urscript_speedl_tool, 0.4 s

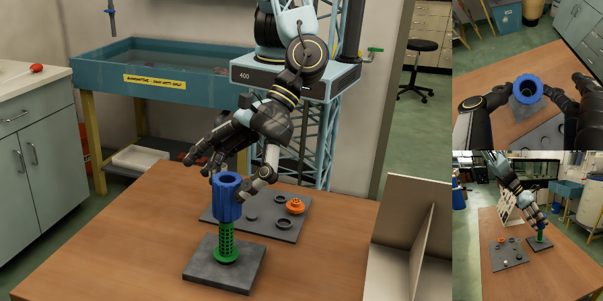R 8 417 686, -53 73 -42, -64 -2 77, 51, tips 0 -38 175, 30 94 176, 0 36 177, -30 94 176. Camera 1477, 0 45 89, 100 0 0

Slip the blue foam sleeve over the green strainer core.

speedl(in_tool([-0.008, -0.003, 0.014, -0.01, -0.03, -0.01]), a=5)
rq_move(195)
set_thumb([0.000, 0.000, 0.000])
set_index([0.000, 0.000, 0.000])
set_middle([0.000, 0.000, 0.000])
set_ring([0.000, 0.000, 0.000])
